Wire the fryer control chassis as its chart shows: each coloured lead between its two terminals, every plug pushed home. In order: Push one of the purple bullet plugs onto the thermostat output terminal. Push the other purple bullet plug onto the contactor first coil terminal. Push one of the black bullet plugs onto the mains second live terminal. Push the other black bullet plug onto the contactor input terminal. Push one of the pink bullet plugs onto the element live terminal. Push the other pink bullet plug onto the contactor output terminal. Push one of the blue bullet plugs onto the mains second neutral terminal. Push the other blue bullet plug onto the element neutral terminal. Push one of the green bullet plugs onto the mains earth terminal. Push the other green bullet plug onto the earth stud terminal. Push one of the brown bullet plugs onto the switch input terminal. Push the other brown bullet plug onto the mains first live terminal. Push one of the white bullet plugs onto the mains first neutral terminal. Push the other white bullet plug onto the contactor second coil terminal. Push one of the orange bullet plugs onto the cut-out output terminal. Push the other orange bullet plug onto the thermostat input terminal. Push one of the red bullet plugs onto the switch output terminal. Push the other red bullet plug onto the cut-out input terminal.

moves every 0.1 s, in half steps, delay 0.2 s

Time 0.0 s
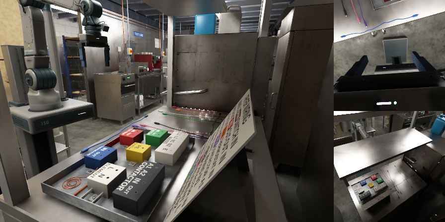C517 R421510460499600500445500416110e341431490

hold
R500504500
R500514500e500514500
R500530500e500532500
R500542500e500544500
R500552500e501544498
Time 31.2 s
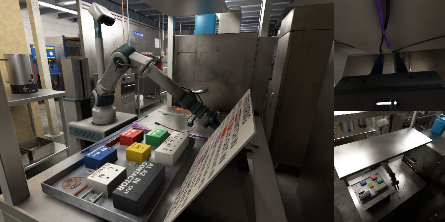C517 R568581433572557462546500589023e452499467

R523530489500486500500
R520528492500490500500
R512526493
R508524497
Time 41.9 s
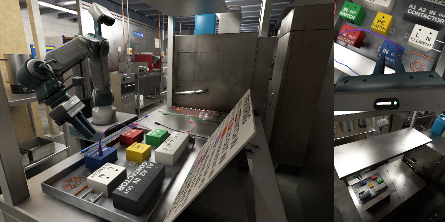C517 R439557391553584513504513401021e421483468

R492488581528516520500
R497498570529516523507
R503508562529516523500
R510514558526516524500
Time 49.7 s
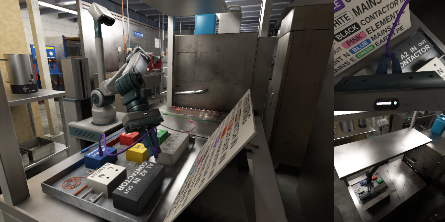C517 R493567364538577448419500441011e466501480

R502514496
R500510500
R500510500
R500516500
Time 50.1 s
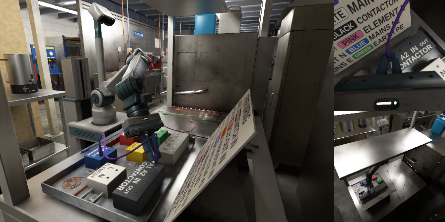C517 R493571363537577448419500441011e466503479

R500520500
R500518500
hold
hold
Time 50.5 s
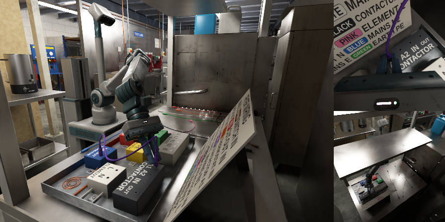C517 R493572363538576447419500441011e466503478

R500526500
R500536500
R500536500
hold
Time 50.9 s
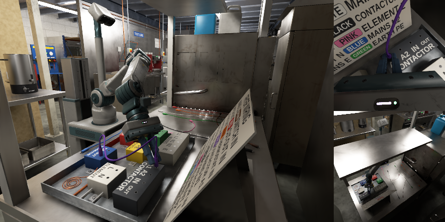C517 R493573363539575446419500441011e466503478

hold
R502522501
R502512501
R503510499
R504512497
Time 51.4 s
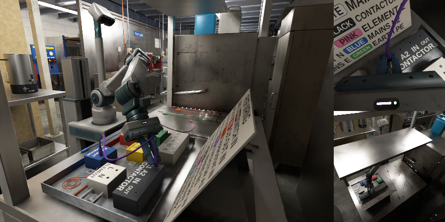C517 R493573363538576447419500441011e466503478

R504518497
R504524497
R504530497
R504536497
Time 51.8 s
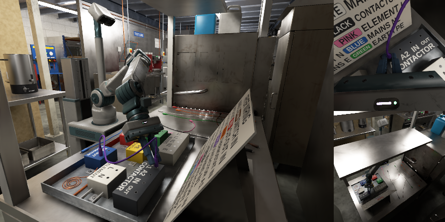C517 R493573363538576447419500441011e466503478

R504538497
hold
hold
R504520497
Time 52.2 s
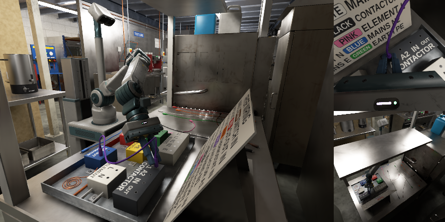C517 R493573363539575446419500441011e466503478

R504506497507500503510
R504502497505500503506
hold
hold
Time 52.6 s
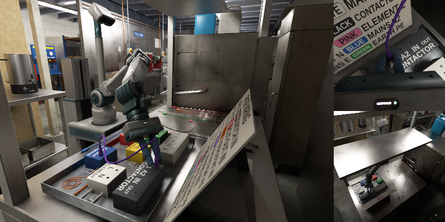C517 R493573363538577448419500441019e466504478

hold
R500496500
R500492500500500500483
hold
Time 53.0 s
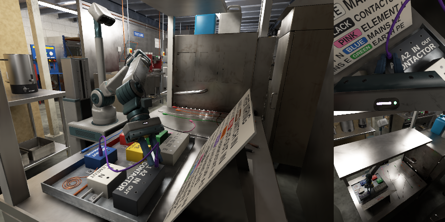C517 R493573362538577449419500441011e466504478

hold
R500496500
hold
hold
hold
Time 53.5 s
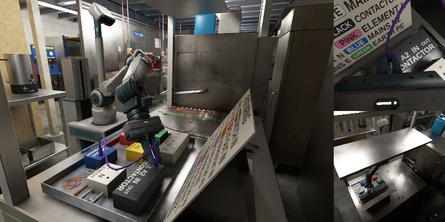C517 R493572362538577449419500441011e466504478

hold
hold
R500504500
hold
R500504500
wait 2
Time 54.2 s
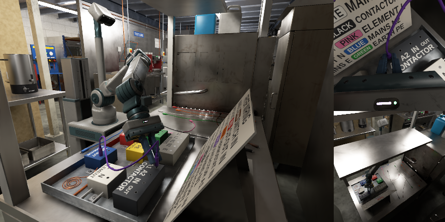C517 R493572362538577448419500441011e466503478

R500512500
R500520500
R500528500
R500532500
R500532500
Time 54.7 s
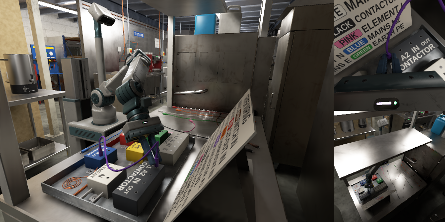C517 R493573363538576447419500441011e466503478

hold
R500524500
hold
R500522500
R500514500502500501500
R500506500500500500510
R500504500
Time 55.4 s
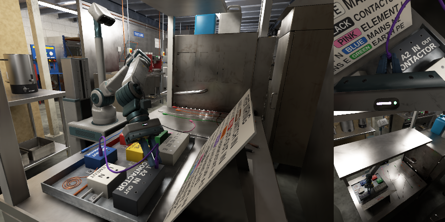C517 R493574362539575447419500441011e466503478

hold
hold
R497500501
R491486509
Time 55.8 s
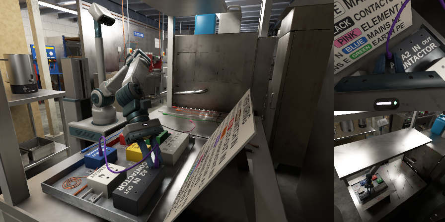C517 R493574363539575447419500441020e466503478

R482466523
R477442533496494503500
R476430535492486507500
R481432531489478513500
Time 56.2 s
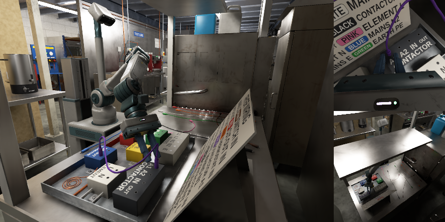C517 R490567367539575447420499440021e464498482

R490438529485472517500
R504448529484470519500
R512456530485470517500
R519464529483470516500
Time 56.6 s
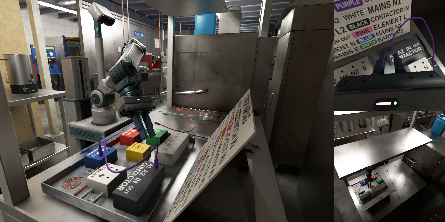C517 R488554373541574447434484427021e459489490

R524470529483472516500
R532476531483472516500
R534480530483470516500
R537484529482470518500
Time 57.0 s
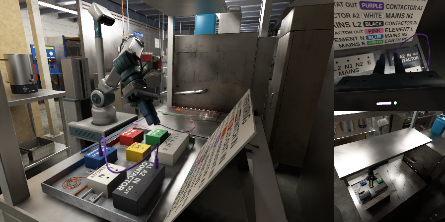C517 R494547380544573447456466417021e457484496

R541486529482472518500
R546490529481472515500
R545492526481472515507
R545494526481472515500
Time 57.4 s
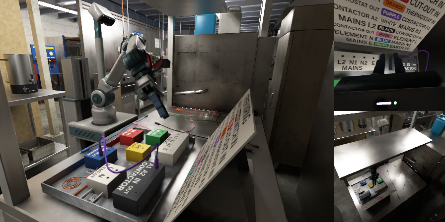C517 R503544386546571447480451415022e457482501

R549496526481472517500
R548498525481472517500
R548500525481472515500
R548502525481472515500
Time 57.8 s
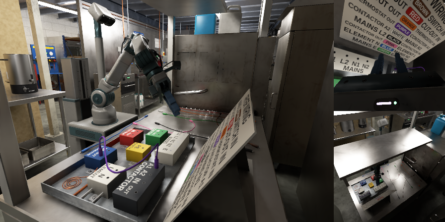C517 R512543391548570447501439421028e458482504

R549502526481472517500
R551504527481472517500
R549506526481474517500
R548506525479474516500
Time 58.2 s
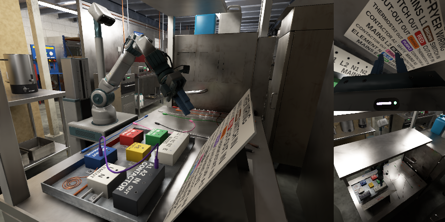C517 R523544397550569448525431432028e460483506

R549508528479472516500
R547508527480472515500
R546510529480472515500
R546512529479474516500
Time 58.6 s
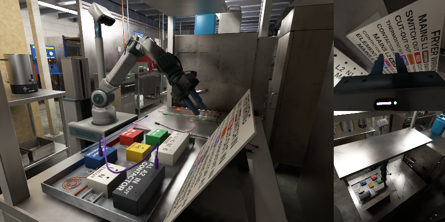C517 R533546402552567448546426451028e462484508

R547514532479474516500
R547516532479474516500
R544516533479474516500
R544516533479474516500
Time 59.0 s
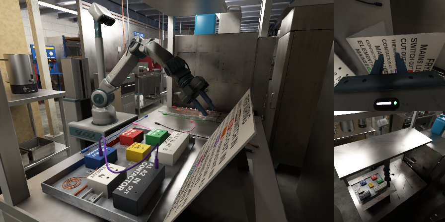C517 R543548408554566448563427473028e464486510

R544518533479474516500
R545522531477474515500
R546522529477474515500
R544524528477474515500
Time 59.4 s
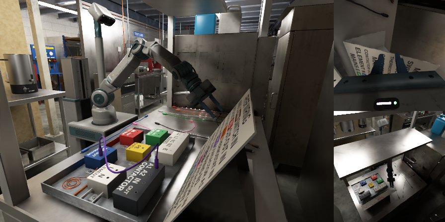C517 R554553416557564448575434501028e467488512

R542524527477474515500
R541526525477476515500
R542526523477476515500
R541528520477476515500
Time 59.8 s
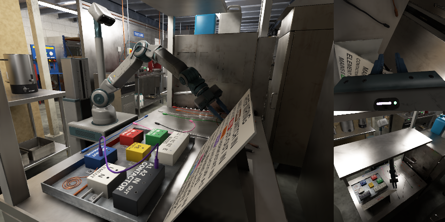C517 R563559421559562448580446526028e471491512

R538528514477476515500
R535528510477474515500
R533530505477474515500
R531530500475476515500
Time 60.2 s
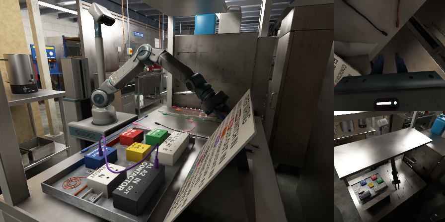C517 R570564424561561449579460546028e475496511

R529534496475476515500
R525534490474476516500
R519534478474476516500
R517538470477478515500
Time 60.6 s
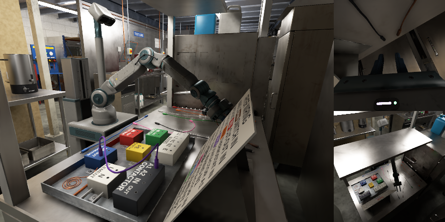C517 R576571423563559449573479565028e477501505

R513538464479480512500
R511534472482482509500
R509526482488488507500
R506512492
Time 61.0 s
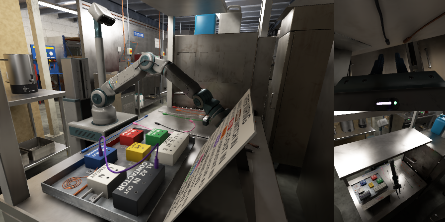C517 R579579417564558450563497577028e478507496

hold
hold
hold
hold
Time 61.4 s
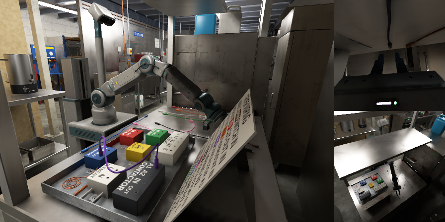C517 R580581416565557450561500579028e479508494

hold
hold
R500498500
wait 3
R509512495500496500494
R520524492498494499500
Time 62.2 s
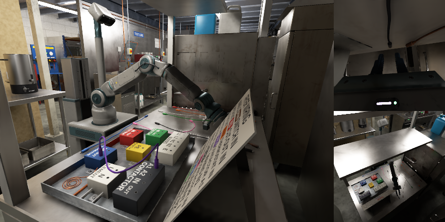C517 R580581416565557450561500579026e479508494

R521532488
R516530494500496500500
R509524495
R503520493
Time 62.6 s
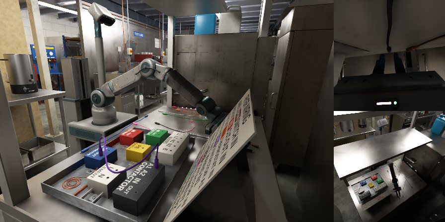C517 R584586414566557452559500581022e480514490

R503514499
hold
hold
R500502500500500500478
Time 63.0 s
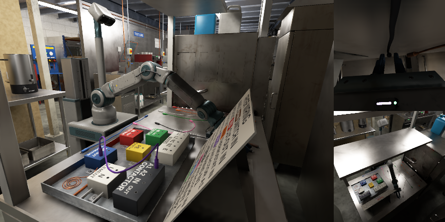C517 R584589414567557452558500581022e481516488

hold
hold
hold
hold
hold
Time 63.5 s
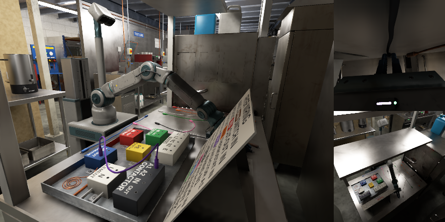C517 R584589414567557452558500581011e481516488

R499480502503502499500
R497460510508504497500
R492450530518508491500
R487460549526514488500
R482472551531518486500
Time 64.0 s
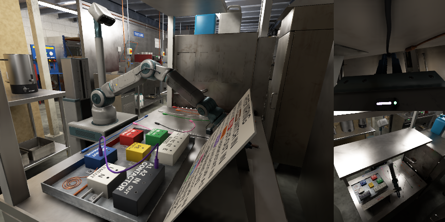C517 R584583416567558454561493579011e479511491

R479480548533518487500
R475484537532518489500
R474486530532516489500
R472490522532518489500
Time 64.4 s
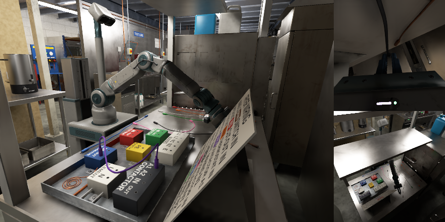C517 R579577426567561458569470566011e475502497

R465490512532518489500
R463490507531518491500
R461492503533518492500
R459494498533520492500e470476488
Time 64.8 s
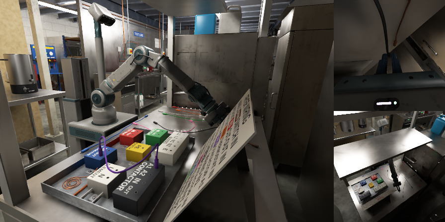C517 R573575430567565464573450547011e470495497

R454494493531520491500e468474484
R449494491530520493500e469476490
R451492492532520493500
R450492489532520493500
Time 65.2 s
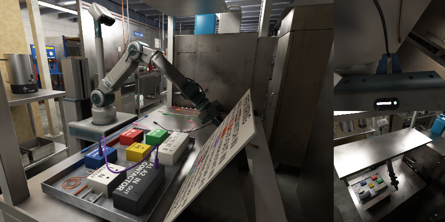C517 R563574429567568469574437523011e463490494

R449492486532520493500
R451490487531520495500
R452488488531520495500
R459484489531522495500
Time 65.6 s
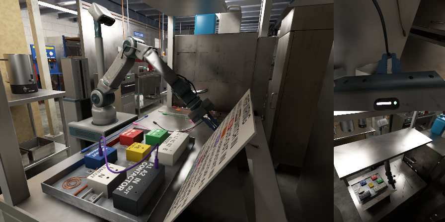C517 R552572426566571476572431496011e458486494

R463480489530522497500
R474476494530522497500
R479470492530522497500
R485466490530522497500
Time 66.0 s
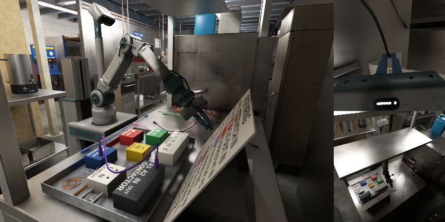C517 R544567424565574482566433465011e455483495

R490466493530522497500
R495466493530522499500
R495464491531524500500
R494466490531524500500
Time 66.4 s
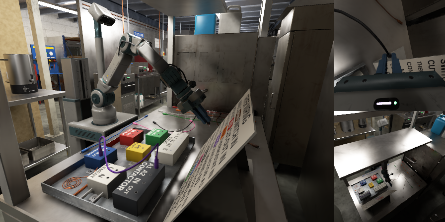C517 R542559423564576488557443441011e455483496

R494468490530524499500
R490472488529522501500
R485476486530522501500
R476482481530524501500
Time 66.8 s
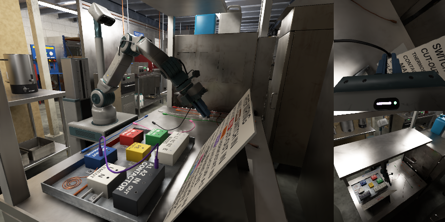C517 R540553420562578494545458421011e456484495

R468490480530526501500
R457504479530524503500
R446516478528524502500
R431532478528524502500
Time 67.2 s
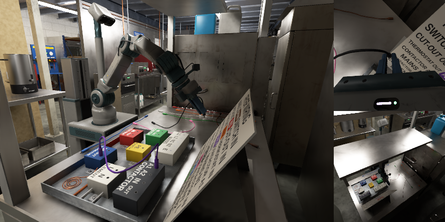C517 R534552417560580499532475408011e455485491

R424542478527522504500
R433548483522518504500
R448548488516514503500
R467540495510510503500
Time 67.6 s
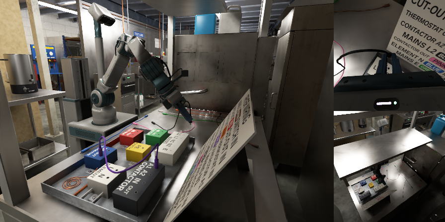C517 R518561412559581505515495401011e452485487

R482530496507506503500
R494518499
hold
hold
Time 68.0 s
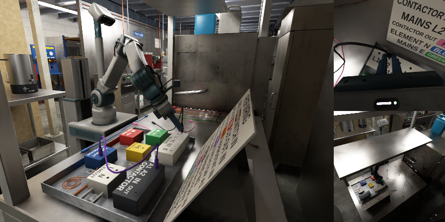C517 R515566412558581507511500401011e452486485

hold
hold
R499510502
R499520502
R500524500
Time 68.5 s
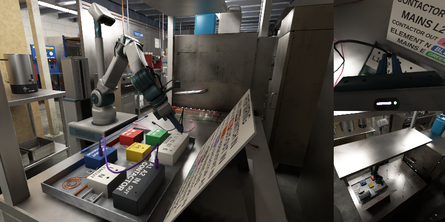C517 R515567412558581506511500401011e452486485

R500520500
R500526500
R500536500
R500534500
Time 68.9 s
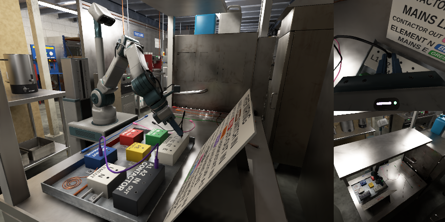C517 R514571412558581506511500401011e453487484

R500528500501502503500
hold
hold
R500512500501500503500
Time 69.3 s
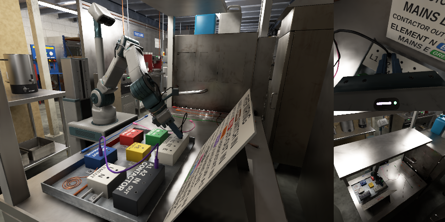C517 R514573412560580506511499401011e453488483

R500504500500500500510
R500502500500500500509
hold
hold
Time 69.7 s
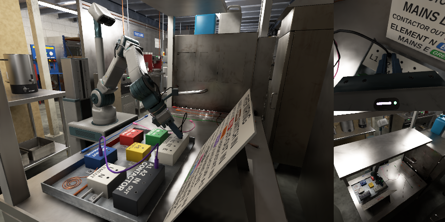C517 R514573412560579506511499401021e453487483

R497494501
R487480498
R474460499
R462438504505502507500
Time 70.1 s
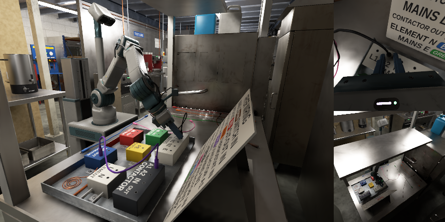C517 R514573412560580506511500401020e452487484

R462422515514504513500
R473418533519506520500
R481424549523508527500
R487438558524508529500
